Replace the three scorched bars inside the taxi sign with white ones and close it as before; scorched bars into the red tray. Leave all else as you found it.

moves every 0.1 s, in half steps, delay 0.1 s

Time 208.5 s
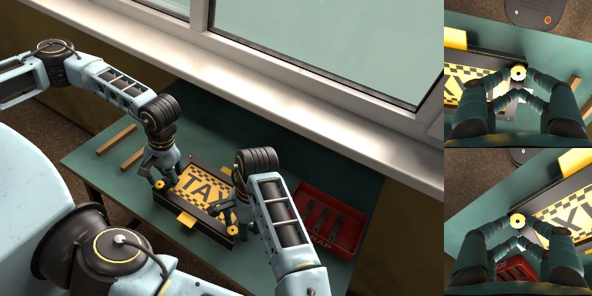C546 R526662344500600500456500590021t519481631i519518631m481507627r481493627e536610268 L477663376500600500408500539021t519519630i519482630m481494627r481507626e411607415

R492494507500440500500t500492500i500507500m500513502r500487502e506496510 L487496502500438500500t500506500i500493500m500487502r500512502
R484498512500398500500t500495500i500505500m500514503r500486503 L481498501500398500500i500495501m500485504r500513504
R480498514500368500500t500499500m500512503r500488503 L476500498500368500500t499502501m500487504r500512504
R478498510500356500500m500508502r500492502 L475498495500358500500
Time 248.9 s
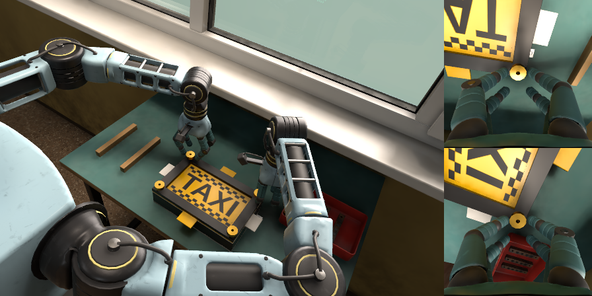C546 R545663369500600500519500598026t519479631i519522631m481521631r481478631e540614292 L496662404500600500409500542027t519521631i519478631m481478631r481522631e419604409

R493498489500562500500i500495500m500496500r500505500 L506498494500560500500t500499500i500501500m500501500r500499500
R490498485500602500500t500509496i500486495m500487495r500513495 L510500487500602500500t500489496i500517494m500516494r500484494
R485498482500632500500t500519491i500472486m500474487r500526487 L510500483500632500500t500477489i500534482m500533482r500467482
R481498485500642500500t500522489i500467482m500471484r500528484 L509500480500642500500t500470483i500542472m500539473r500461473
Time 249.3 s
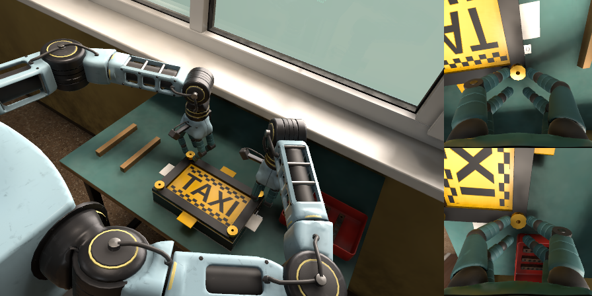C546 R544663367500600500557500582020t519482631i519519631m481512629r481488629e540614291 L497662403500600500434500575020t519518631i519482631m481489629r481512629e420604408

R477498487500646500500t500520491i500470484m500483490r500517490 L504498477500644500500t500474487i500537477m500524484r500476484
R476496493500646500500t500520491i500470485m500485492r500515492 L499498477500644500500t499476489i500535480m500521487r500479488
R476496498500646500500t500519492i500471486m500486493r500514493 L493498475500646500500t499478490i500534481m500519488r500481489
R476496502500646500500i500472487m500487494r500513494 L488498477500646500500t500479491i500532483m500518489r500482490
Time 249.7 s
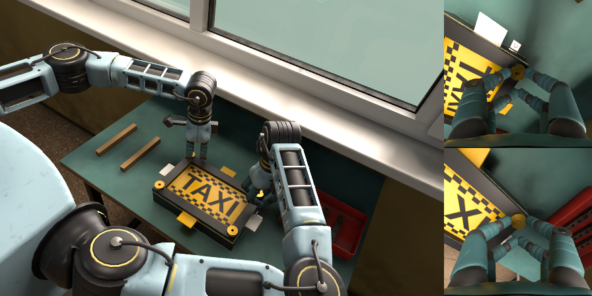C546 R540663365500600500600500508018t519483630i519518631m481505626r481495626e540615288 L498663399500600500515500599018t519517630i519482631m481495626r481505626e421604407

R475496507500646500500t500518493i500473487m500488494r500512494e500502512 L484498479500646500500t500480492i500530485m500516491r500484491
R478496510500646500500t500517493i500475488m500489494r500511494e501498514 L480498482501644498500t500481492i500529486m500515492r500486492
R482496515500646500500t500516494i500477490m500491495r500509496 L477498487501644498500t500482493i500527487m500513493r500487493
R486496517500646500500t500514495i500478491m500493497r500507497 L474498492500644500500t500483493i500525488m500512493r500488494
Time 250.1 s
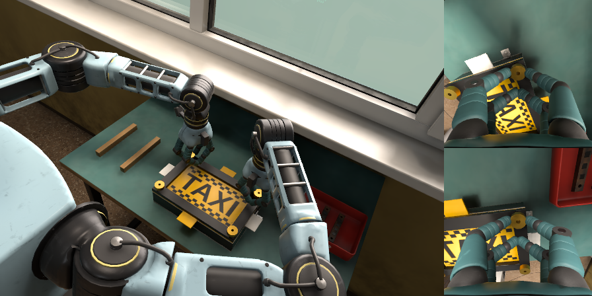C546 R537663366500600500569500428019t519483630i519518631m481505627r481494626e540615290 L496663396500600500586500551019t519517630i519482631m481495627r481505626e420605408

R489496519500646500500i500479492m500494497r500506497 L474498497500644500500t500484494i500524489m500511494r500490495
R494498522501646498500t500513495i500481492m500495497r500506497 L474498501500644500500t500485494i500523490m500510495
R500498521501646498500t500512496i500483493m500496498r500504498 L475498507500646500500r500491495
R503496520500646500500i500484494m500497499r500503499 L477498512500646500500t500485495i500522491m500509496r500491496
